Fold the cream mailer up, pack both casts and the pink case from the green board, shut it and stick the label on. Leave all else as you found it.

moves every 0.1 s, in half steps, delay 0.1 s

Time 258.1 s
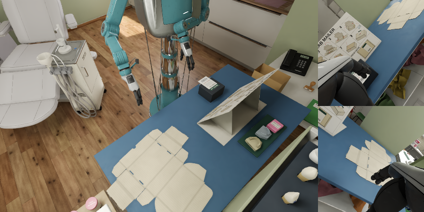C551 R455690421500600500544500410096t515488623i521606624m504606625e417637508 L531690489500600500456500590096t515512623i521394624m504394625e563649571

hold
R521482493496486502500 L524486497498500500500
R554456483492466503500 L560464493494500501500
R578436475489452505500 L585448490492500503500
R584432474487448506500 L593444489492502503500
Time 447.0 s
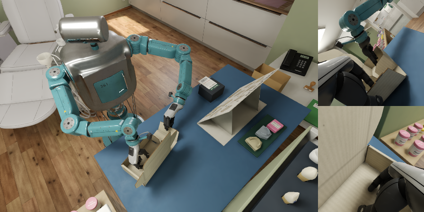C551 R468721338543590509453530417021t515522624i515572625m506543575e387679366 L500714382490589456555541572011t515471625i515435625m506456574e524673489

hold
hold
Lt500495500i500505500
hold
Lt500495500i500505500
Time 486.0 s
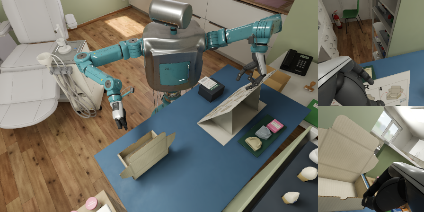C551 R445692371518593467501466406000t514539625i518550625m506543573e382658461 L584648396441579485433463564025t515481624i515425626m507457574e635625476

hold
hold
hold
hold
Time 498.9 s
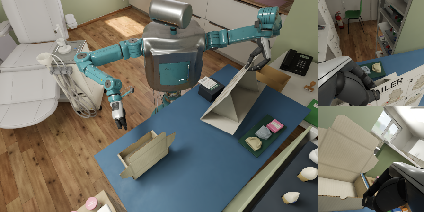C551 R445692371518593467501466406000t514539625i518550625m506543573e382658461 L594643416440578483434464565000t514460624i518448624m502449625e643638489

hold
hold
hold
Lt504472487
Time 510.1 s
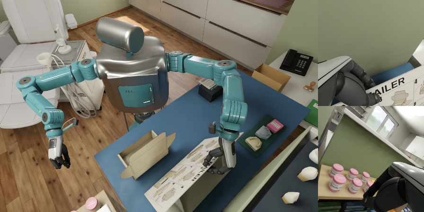C551 R386692324518593467501466406000t514539625i518550625m506543573e324658414 L533664308439578491442463573014t513469624i518439625m501440625e562636400

Lt502517500i502481501m502484500
Lt501517500i502481500m502484500
Lt501518500i502482500m502482500
Lt500512500i501489500m501486500
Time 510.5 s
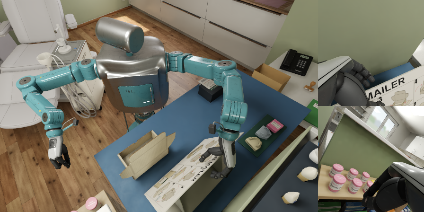C551 R386692324518593467501466406000t514539625i518550625m506543573e324658414 L533664308439578491442463573057t515489624i520416625m503420625e562636400

hold
hold
hold
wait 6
L512484503
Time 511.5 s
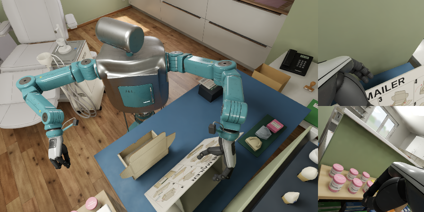C551 R386692324518593467501466406000t514539625i518550625m506543573e324658414 L533664308439578491442463573070t515496624i521411625m504411625e562636400

L527466505e496482504
L533452504e490476503
L531446504
L527436507
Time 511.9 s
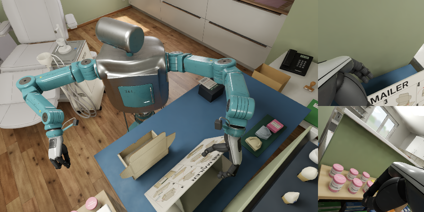C551 R386692324518593467501466406000t514539625i518550625m506543573e324658414 L538656309439578491442463573070t515496624i521411625m504411625e560632401

L528430513500500498500
L538446528499504494500
L552468546499506488500
L564486563498508484500
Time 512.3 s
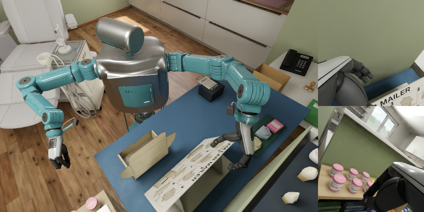C551 R386692324518593467501466406000t514539625i518550625m506543573e324658414 L545644313441580492442465574070t515496624i521411625m504411625e560628404

L569496574500510482500
L572502578500510482500e557504570
L571504576500510482500e550506567
L571506574500510484500
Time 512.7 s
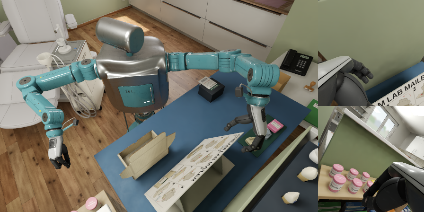C551 R386692324518593467501466406000t514539625i518550625m506543573e324658414 L560644329451587494443473578070t515496624i521411625m504411625e572629418

L571510572502510482500
L568520560502510482500
L564534547500510482500
L562550531500510482500
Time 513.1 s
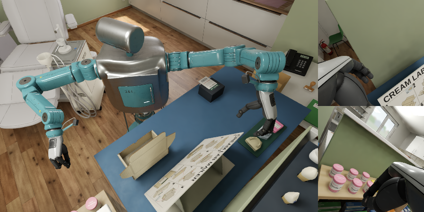C551 R386692324518592467501466406000t514539625i518550625m506543573e323658414 L575647343463593497446481582070t515496624i521411625m504411625e580635429

L560566517500512480500
L557578503500512480500
L556586495500510482500
L556590493500510482500
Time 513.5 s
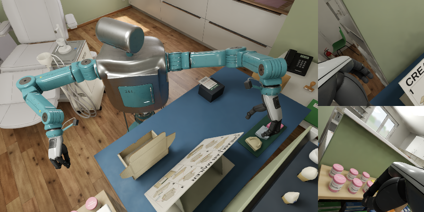C551 R386692324518593467501466406000t514539625i518550625m506543573e324658414 L588661346476597499451488586070t515496624i521411625m504411625e584643434

L556590493500510480500e510528515
L556588493500510480500e506522517
L554588494498510480500
L556590493498510480500
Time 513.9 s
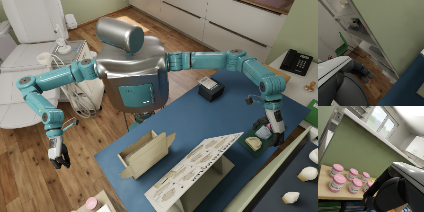C551 R386692324518593467501466406000t514539625i518550625m506543573e324658414 L600680345489599501456495590070t515496624i521411625m504411625e585648436

L552584494498510482500
L534552498499506488500
L512518499
hold
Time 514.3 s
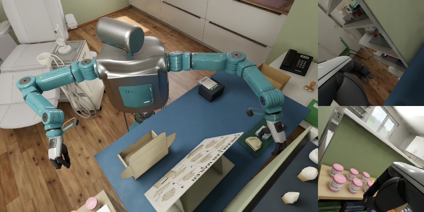C551 R386692324518593467501466406000t514539625i518550625m506543573e324658414 L609694344500600500461500592070t515496624i521411625m504411625e586652437

L498500500
hold
B497505506
B491516521
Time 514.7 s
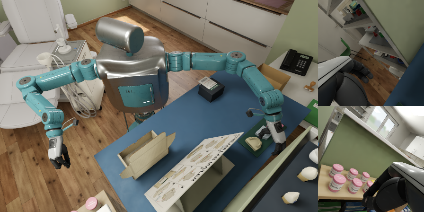C551 R386692324518593467501466406000t514539625i518550625m506543573e324658414 L609694344500600500461500592070t515496624i521411625m504411625e587652438

B483529539
B478538550
B477538550
B482530539
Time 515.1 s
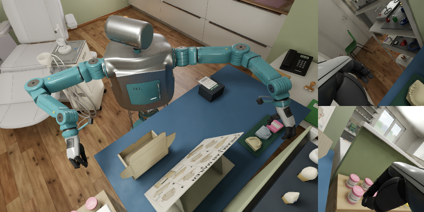C551 R417692326522593469512466407000t514539625i518550625m506543573e346658407 L636695372500600500450500587070t515496624i521411625m504411625e603652466

B491515520
hold
hold
hold
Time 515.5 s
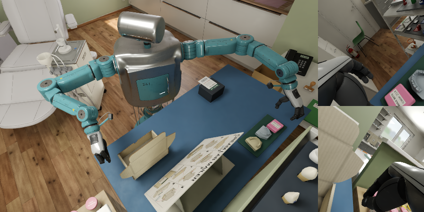C551 R429692328524593470517466408000t514539625i518550625m506543573e352658406 L646694386500600500446500584070t515496624i521411625m504411625e607652474

hold
hold
hold
hold
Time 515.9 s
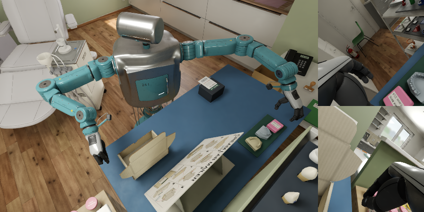C551 R429692328524593470517466408000t514539625i518550625m506543573e352658406 L646694386500600500446500584070t515496624i521411625m504411625e607652474

hold
hold
hold
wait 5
L500506500
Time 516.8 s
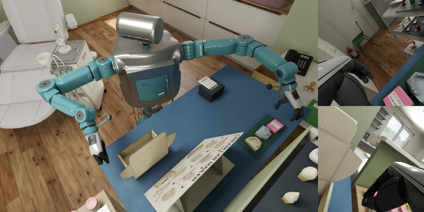C551 R429692328524593470517466408000t514539625i518550625m506543573e352658406 L646694386500600500446500584070t515496624i521411625m504411625e607652474

L500538498
L500572498
L500588498
L500588498
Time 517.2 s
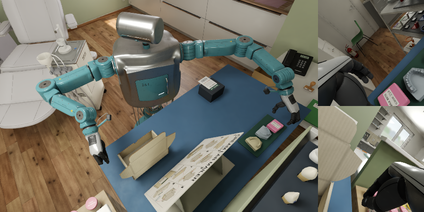C551 R429692328524593471517466408000t514539625i518550625m506543573e352658406 L646707386500600500446500584070t515496624i521411625m504411625e607655474

L500576496
L500560498500498500500
L500542500
L500530500
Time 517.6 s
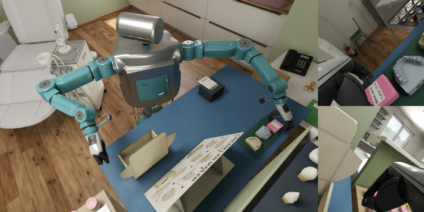C551 R429692328524593470517466408000t514539625i518550625m506543573e352658406 L645720385500600500445500583070t515496624i521411625m504411625e607657472

L500516500
hold
hold
hold
Lt500494500i500503500m500503500
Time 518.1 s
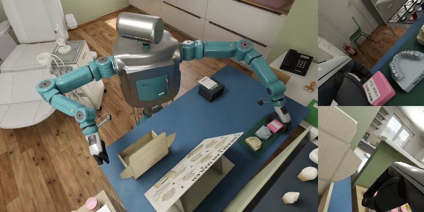C551 R429692328524593470517466408000t514539625i518550625m506543573e352658406 L645722385500600500445500583070t515496624i521411625m504411625e607658472

Lt500489500i500509500m500509500
Lt500486500i500512500m500512500
Lt500494500i500511500m500511500
Lt500501500i501500500m500499500
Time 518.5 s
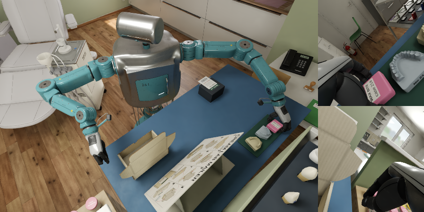C551 R429692328524593470517466408000t514539625i518550625m506543573e352658406 L645722385500600500445500583053t515487624i521420626m504420625e607658472

Lt501494500i500502500m500499500
Lt501486499i500505500m500501500
Lt501482498i499509499m500505499
Lt501485498
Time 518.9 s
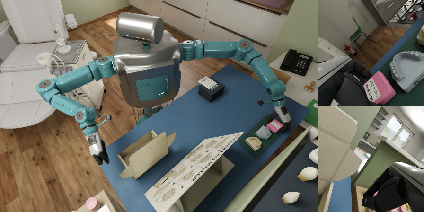C551 R429692328524593470517466408000t514539625i518550625m506543573e352658406 L645722385500600500445500583051t515486624i521419626m504419625e607658472

Lt501484498i500512498m501507499
hold
hold
Lm500506499
L500492500
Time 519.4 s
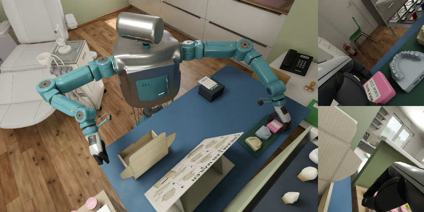C551 R429692328524593470517466408000t514539625i518550625m506543573e352658406 L645722385500600500445500583051t515486624i522420625m505420625e607658472

L500468500
L498440500
L494418501500502500500
L482412500500506500500e502478514
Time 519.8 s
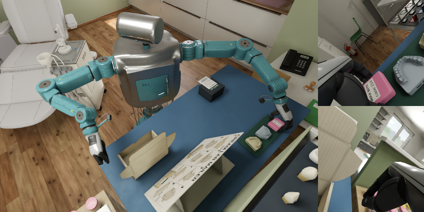C551 R429692328524593470517466408000t514539625i518550625m506543573e352658406 L645713385500600500445500583051t515486624i522420625m504420625e607656474

L454430499500512500500
L426454503500518500500
L404474505500522500500
L394484505500526502500
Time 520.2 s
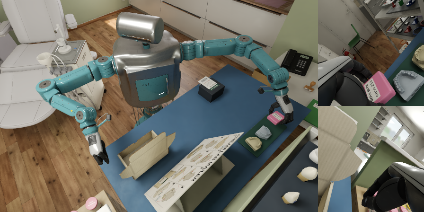C551 R429692328524593470517466408000t514539625i518550625m506543573e352658406 L634700386501600500454501589051t515486624i522420625m504420625e607654479

L390486503502528502500
L390488503502528502500
L388488503500528502500
L388488505500528502500
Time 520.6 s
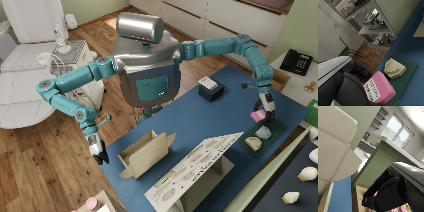C551 R429692328524593471517466408000t514539625i518550625m506543573e352658406 L611697386501600500472500596051t515486624i522420625m504420625e607655482

L388488503500528502500
L390486503500528502500
Re498500500 L390488503500528500500e500484482
L390486503500528500500
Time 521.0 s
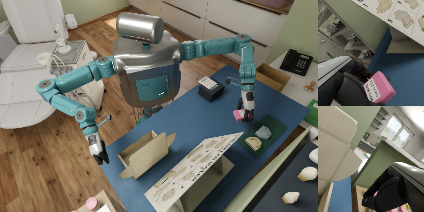C551 R429692328524593471517466408000t514539625i518550625m506543573e352658406 L588694387500600500492500600051t515486624i522420625m504420625e607654480

L390486503500528502500
L390488505502528502500
L390488505500526502500
L390486505500526502500e490468449
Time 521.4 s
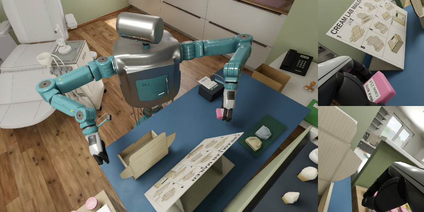C551 R429692328524593470517466408000t514539625i518550625m506543573e352658406 L564692388501600500512500599051t515486624i522420625m504420625e606649472

L390486503500528502500
L390486503500528500500
L390488503500528500500
L391486499500526502500e469464425
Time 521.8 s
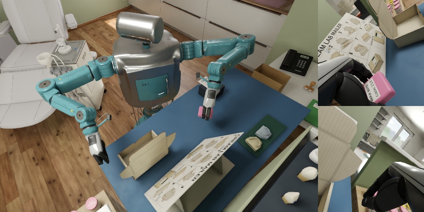C551 R429692328524593470517466408000t514539625i518550625m506543573e352657406 L541689389501600500531500595051t515486624i522420625m504420625e603642458

L392488493500526502500e458458420
L394488486500524502500
L395488480500522502500
L396490474500522500500
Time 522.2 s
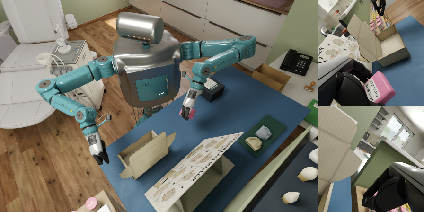C551 R429692328524593470517466408000t514539625i518550625m506543573e352657406 L518686387500600500548500588051t515486624i522420625m504420625e593634440

L397490466500520500500
L399488460498520502500t502483498i499510499e427484426
L402490453498518502500e424488433
L403490449498518500500e420494437
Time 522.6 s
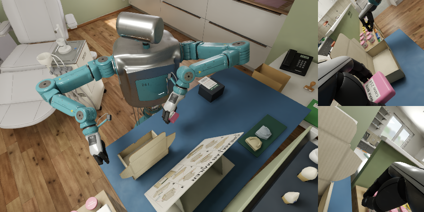C551 R429692328524593471517466407000t514539625i518550625m506543573e352658406 L497684379500600500560499580051t515486624i521420625m504420625e577631424

L403490449500516500500e417500441
Ri500503500 L403490449500516502500e413504448
L403490449498518502500e410510452
L405494449498518500500e408516459
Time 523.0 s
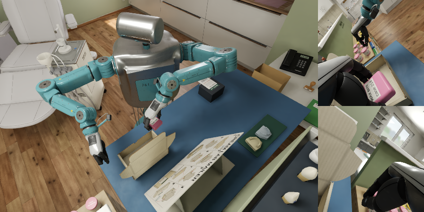C551 R429692328524593470517466407000t514539625i518550625m506543573e352658406 L476682369500600501570499572051t516486625i521420625m504420625e558632412

L413498450498516500500e409520464
Ri500502500 L430512452498512500500e424530473
L457534457498508502500e449534480
L484554464498504502500
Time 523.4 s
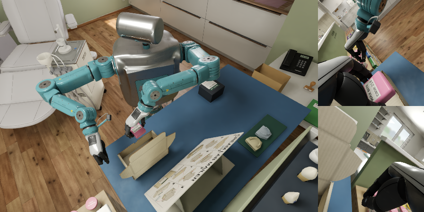C551 R429692328524593470517466407000t514539624i518550625m506543573e352658406 L459683359500600501577499564051t516486625i521420625m504420625e541637406

L504572469498502500500
L515572476
L511546487
hold
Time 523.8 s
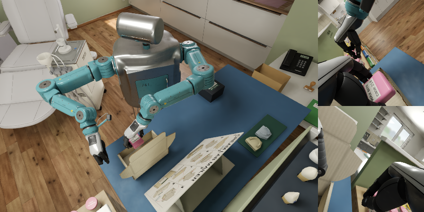C551 R429692328524593470517466408000t514539625i518550625m506543573e352658406 L460697353500600501578499563051t516486625i521420625m504420625e541646404

hold
hold
L502500500t500483498
hold
hold
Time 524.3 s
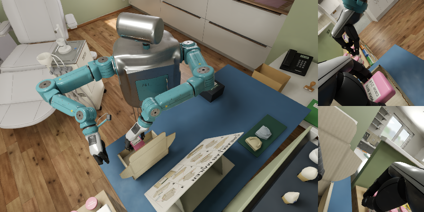C551 R429692328524593470517466408000t514539625i518550625m506543573e352658406 L460698353500600500578500563051t516486625i521420625m504420625e541646404

hold
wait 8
L502504498
L514526486
L527552475
